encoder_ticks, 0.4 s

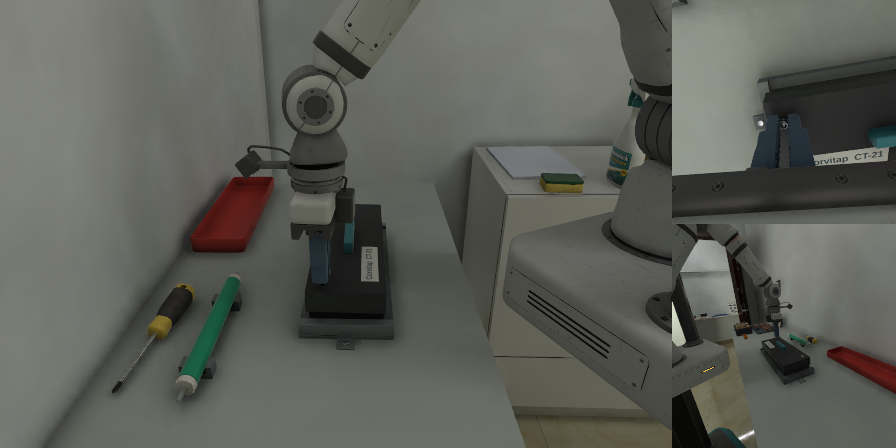R joints -73 30 112 0 37 -166, 203 467 90, 0 0 -100, 86 -51 0, 8. Torso joints 549. Base. Camera -323 661 422, 84 -35 -43, -39 -92 -2
1217,2394,3326,2048,2474,159,8,549,0,0,2048

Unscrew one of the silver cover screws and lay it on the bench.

1217,2385,3325,2048,2484,168,0,549,0,0,2048
